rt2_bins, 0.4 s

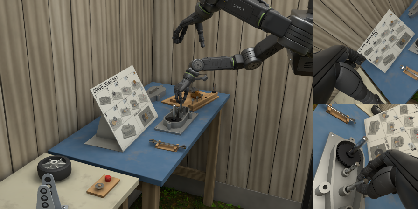R 596 -141 97, 3 3 -100, 61 79 4, 5, tips 13 29 105, 20 46 106, 6 47 105, -8 36 48, -18 35 44. L 512 320 504, 0 0 -100, -90 43 0, 81, tips 13 10 103, 18 -89 104, 3 -90 105, -11 -90 102, -24 -88 86. Base. Camera 357 1631 782, 19 -91 -37, -98 -21 2

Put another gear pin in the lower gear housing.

0 128 128 119 128 128 128 255 128 127 128 128 129 128 128 128 128 128 127 130 128 127 130 128 128 128 128 128 128 0 128 128 128 128 128 128 128 128 128 128 128 128 128 128 128 128 128 128
